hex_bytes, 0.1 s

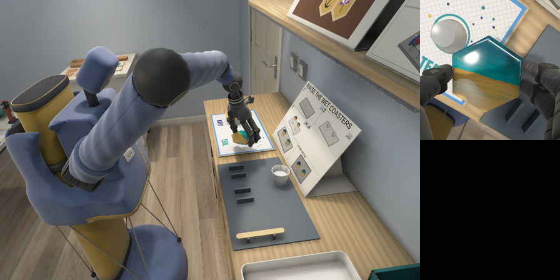R 92 646 995, 16 98 12, 58 1 -82, 91, tips 0 -62 176, 15 52 178, -15 52 178. Base. Camera 746, -5 55 83, 100 8 0

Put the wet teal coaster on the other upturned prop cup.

8297CE8028008008007F5800800800800800800800800800800800800
